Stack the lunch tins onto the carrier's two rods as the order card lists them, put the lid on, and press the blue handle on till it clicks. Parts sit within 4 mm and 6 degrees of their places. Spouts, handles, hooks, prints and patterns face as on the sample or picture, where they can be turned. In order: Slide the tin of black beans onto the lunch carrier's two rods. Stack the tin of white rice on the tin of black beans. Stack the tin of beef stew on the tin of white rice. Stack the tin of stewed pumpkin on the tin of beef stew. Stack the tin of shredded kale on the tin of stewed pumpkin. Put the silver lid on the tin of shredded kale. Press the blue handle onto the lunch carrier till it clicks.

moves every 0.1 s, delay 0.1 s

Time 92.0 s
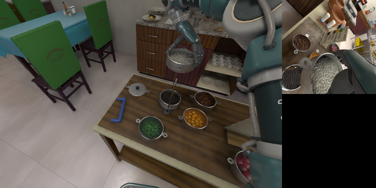C549 R547568361482597482588507452096t516476618i522612620m504611624r488606622l472604602e550513301 E507549

hold
R499499498
hold
R499499498
Rt496526506i498475506m501477502r502492502
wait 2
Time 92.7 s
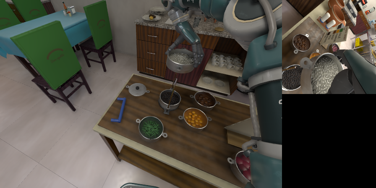C549 R547569361482597482588507452096t516476618i522612620m504611624r488606622l472604602e551512300 E507549

R498507498499499500500
R498516497e508512505
R498522497499498501500e512515507
R498522498e512516506
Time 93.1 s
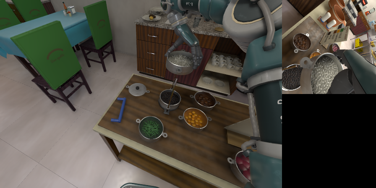C549 R547572361483597481588507453096t517476618i522612620m505611624r488605622l472604602e552514301 E507549

R498518498e508514506
R498513498e505512505
R498509498e503510504
R499507498e503509503
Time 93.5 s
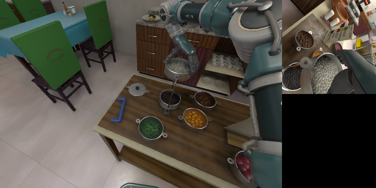C549 R547580360482596480589507454096t517476618i522612620m505611624r488605622l472604602e556519303 E507549

R499506499e502508503
R499505499
hold
R499500498
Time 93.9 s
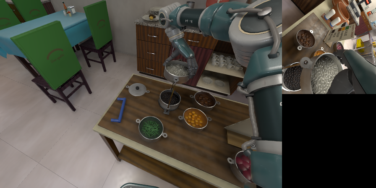C549 R547584360482596480589507454096t517476618i522612620m505611624r488605622l472604602e558521303 E507549

hold
hold
R499498499
hold
R499503499
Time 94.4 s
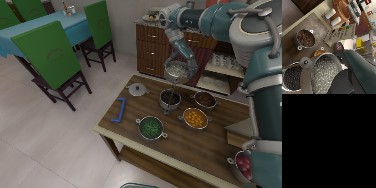C549 R547584360482596481589507454096t517476618i522612620m505611624r488606622l472604602e558521303 E507549

R499511499
R499522498e504517506
R499531498e506523507
R499538499
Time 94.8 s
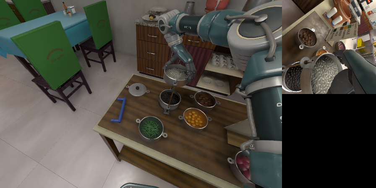C549 R547590360482596480589507454096t517476618i522612620m505611624r488606622l472604602e559524304 E507549

R499543499
R498546499
R499547499e501534508
R499542499
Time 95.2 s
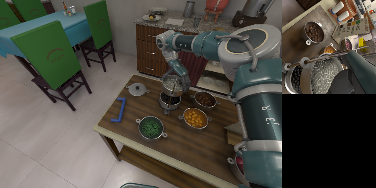C549 R547609360482596480589507454096t517476618i522612620m505611624r488606622l472604602e560534307 E507549

R499535499
R499526498
R499517498
R499509499
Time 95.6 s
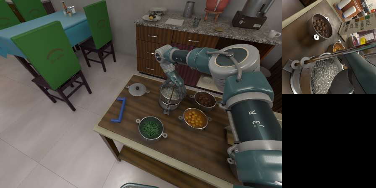C549 R547624360482596480589507455096t517476618i522612620m505611624r488605622l472604602e560545309 E507549

R499503499t494527506i499474506r502493502
hold
hold
Rt500523507i499481506m500484503r501494501
Rt497507502i499494502m500494501r500498500
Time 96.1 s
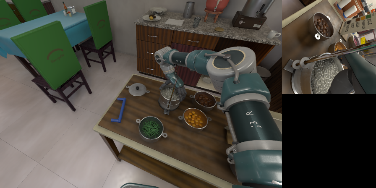C549 R547625361482596480589507454096t517476618i522612620m505611624r488606622l472604602e560546309 E507549

R499500499t500500499i500501500m500501500r500501500
R499498499500499500500t499499499i500501499m500501499r500502499l500501499
R499490499500497500500t499498499i500501499m500501499r500502499l500502498
R498480499501493499500t500498498i500501499m500502498r500502499l500503498
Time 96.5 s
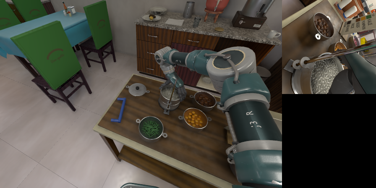C549 R547625360482596480589507455096t518475617i522615618m504613623r488607621l472603603e560546309 E507549

R498470498501489499500t499496497i500505496m500507495r500507496l499509494
R498462498501486499500t499493494i499512491m500512490r500516489l499514489
R499456499501484499500t497495495i499512491m500512490r500513490l498516486
R499453499501483499500t498496496i499507495
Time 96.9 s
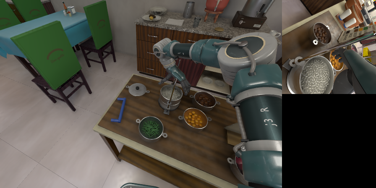C549 R547612360487597479595507471096t517469612i522623613m504621616r488618614l472612596e562538308 E507549

R498452499501482499500t499499498i500501499r500506496
R499453499501481499500i500499502
R501457499501481499500t500501500i500499501l499503497e504471487
R504464498501482499500
